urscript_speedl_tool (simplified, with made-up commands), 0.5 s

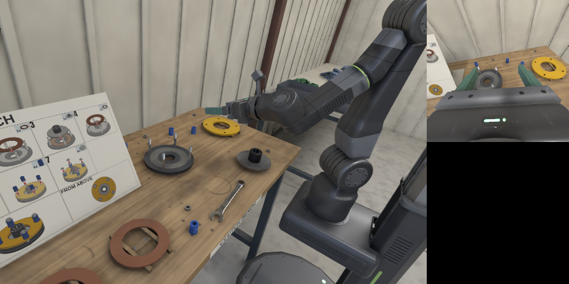R 60 292 740, -70 36 62, 67 3 74, 91. Base. Camera 536, 7 49 87, 99 -13 0

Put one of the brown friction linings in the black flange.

speedl(in_tool([-0.120, -0.229, 0.004, 0.28, -0.61, -0.50]), a=5)
rq_move(149)
set_base([0.001, 0.000, 0.000])
